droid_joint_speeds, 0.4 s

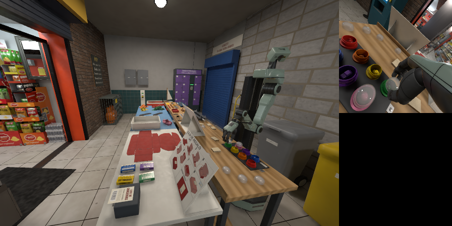R joints 73 8 123 0 -94 0, 241 -471 65, 0 0 -100, 29 -96 -1, 42, tips 19 26 148, 31 86 150, 8 87 150, -13 51 67. Torso joints 664. Base. Camera 1046 -1124 565, -95 14 -28, 14 99 2

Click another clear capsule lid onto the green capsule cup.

[0.00, -0.02, -0.02, 0.00, 0.04, 0.00, 0.76, 0.000, 0.000, 0.000, 0.000, 0.000, 0.000, 0.000, 0.000, 0.000, 0.000, 0.000, 0.000, 0.000, 0.000, 0.000, 0.000]
